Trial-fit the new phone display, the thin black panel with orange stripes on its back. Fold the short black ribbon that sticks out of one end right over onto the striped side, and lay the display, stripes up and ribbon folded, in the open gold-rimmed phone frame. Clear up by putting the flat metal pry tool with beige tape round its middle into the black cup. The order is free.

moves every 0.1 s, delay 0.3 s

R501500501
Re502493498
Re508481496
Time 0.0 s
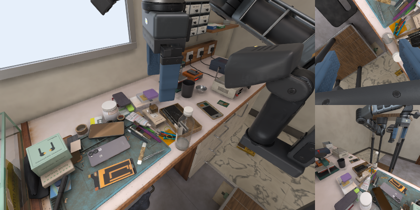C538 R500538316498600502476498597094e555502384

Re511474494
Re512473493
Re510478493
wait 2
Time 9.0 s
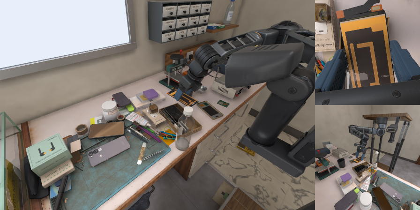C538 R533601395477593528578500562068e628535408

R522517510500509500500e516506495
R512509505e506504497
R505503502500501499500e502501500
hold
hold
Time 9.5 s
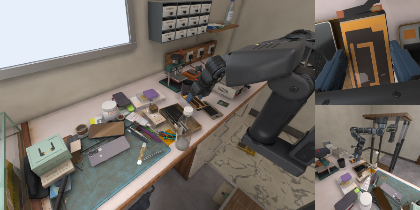C538 R550613403484593533590500543068e645542403

R513502504
R527507507
R537508510
R541510511
R540514511
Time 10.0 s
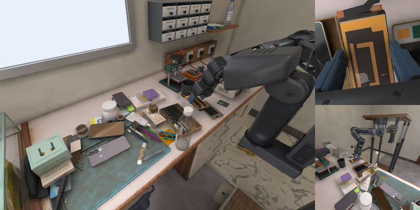C538 R554614404485593533590500543068e648542402

R534517509
R522522506
R511525503e508514494
R504522502e499512499
R501516502
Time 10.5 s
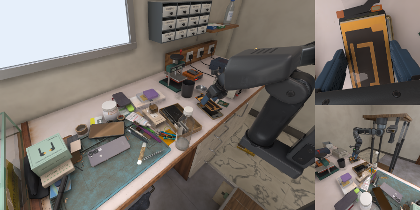C538 R573621408484593533590500543068e668544391

R500508501
hold
hold
hold
R501501501
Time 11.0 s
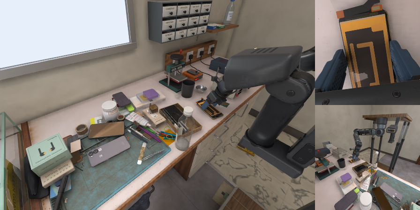C538 R574629409484593533590500543068e670549390

R501501501500500500510
R500501501
R500502501
hold
hold
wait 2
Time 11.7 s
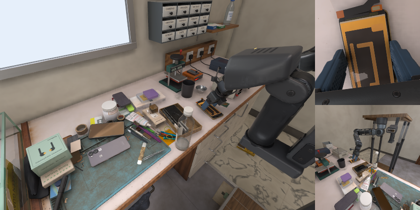C538 R574630409484593533590500543071e670550390

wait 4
R500501501
hold
hold
hold
R502495500498500499460
R503490500496499498460
R504490500497499499460
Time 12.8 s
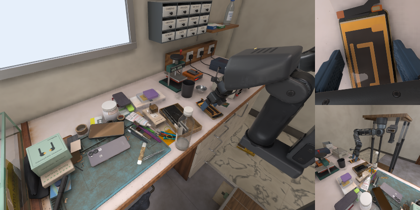C538 R574630409484593533590500543078e670550390

R505493501499500500460
R507497501499500500460
R507500501499500500460
R506503502500500500460
R505505502500500500461
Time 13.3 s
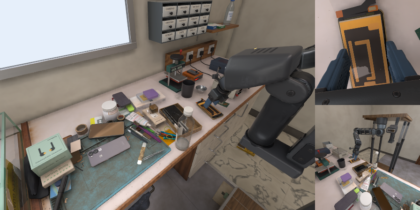C538 R576626409486594530590500543053e671546390

R505507501
R504507501
R502507501
R500506501
R501504499
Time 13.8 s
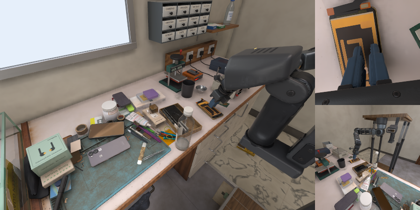C538 R579629409486595529590500544008e673546388

R502502498
R502501498
R502502498
R501502499
R501502500
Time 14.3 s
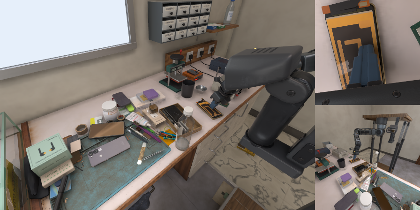C538 R580630408486595529590500544000e674548387

hold
R502502501
R503502502
hold
hold
hold
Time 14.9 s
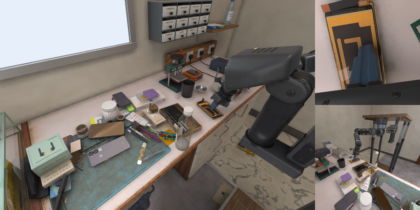C538 R580631408485595529590500544000e674548387

hold
hold
hold
hold
hold
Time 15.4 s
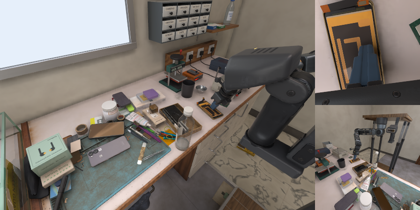C538 R581631408485595529590501544000e675548386

hold
hold
hold
hold
hold
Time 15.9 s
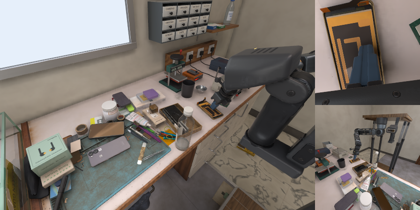C538 R581631408485595529590501544000e675548386

hold
hold
hold
hold
hold
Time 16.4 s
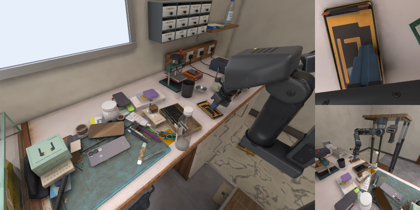C538 R581631408485595529590501544000e675548386

hold
hold
hold
hold
hold
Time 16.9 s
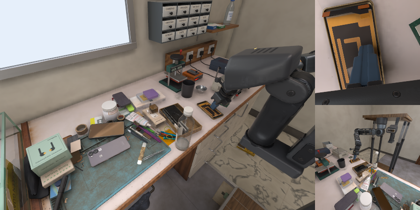C538 R581631408485595529590500544000e675548386

hold
hold
hold
hold
hold
